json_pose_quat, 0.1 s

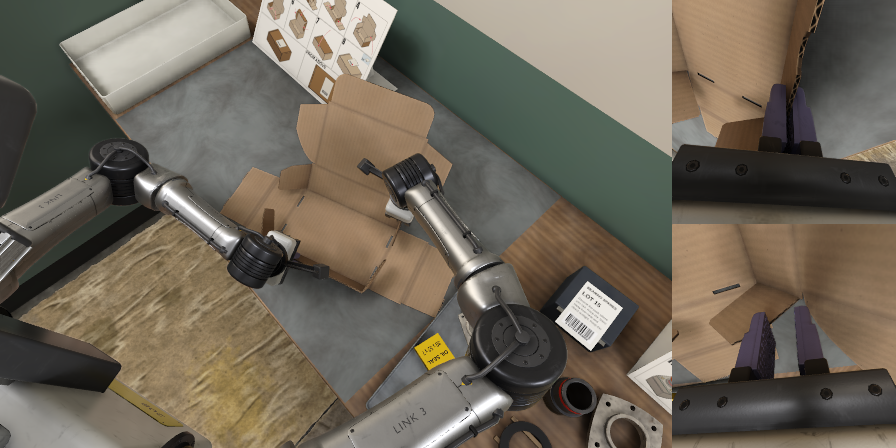R 624 -215 102, 25 1 -97, 97 2 25, 21. L 427 -39 55, 46 1 -89, -89 -2 -46, 3. Base. Camera 193 -299 878, 38 23 -90, 48 -88 -2
{"right": {"position": [0.624, -0.215, 0.102], "rotation": [0.088, 0.695, 0.708, 0.091], "gripper": 0.021}, "left": {"position": [0.427, -0.039, 0.055], "rotation": [0.169, -0.693, 0.681, -0.167], "gripper": 0.003}, "base": [0.000, 0.000, 0.000]}

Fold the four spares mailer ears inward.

{"right": {"position": [0.596, -0.216, 0.096], "rotation": [0.092, 0.695, 0.707, 0.094], "gripper": 0.022}, "left": {"position": [0.427, -0.039, 0.054], "rotation": [0.169, -0.694, 0.680, -0.167], "gripper": 0.000}, "base": [0.000, 0.000, -0.001]}
